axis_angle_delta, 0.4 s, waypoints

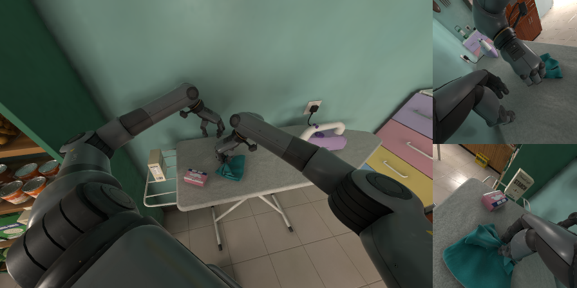R 493 242 900, 4 -7 -100, -50 86 -8, 0, tips 17 37 125, 24 53 125, 6 51 126, -13 48 121. L 549 349 971, 0 0 -100, -55 84 0, 40, tips 17 -19 124, 26 -75 125, 6 -75 125, -15 -75 121. Camera 119 46 1407, 61 40 -69, 55 -84 0

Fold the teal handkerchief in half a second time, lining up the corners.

right position: -0.2 0.3 -0.1; rotation: -0.84 -0.55 -0.04 0.5; gripper: 4.0; thumb: 0.0 -2.2 0.0; index: 0.2 2.1 0.1; middle: 0.0 2.7 -0.1; ring: -0.2 2.8 0.1
left position: 0.0 0.0 0.0; gripper: 4.0; thumb: 0.0 0.0 0.0; index: 0.0 0.0 0.0; middle: 0.0 0.0 0.0; ring: 0.0 0.0 0.0
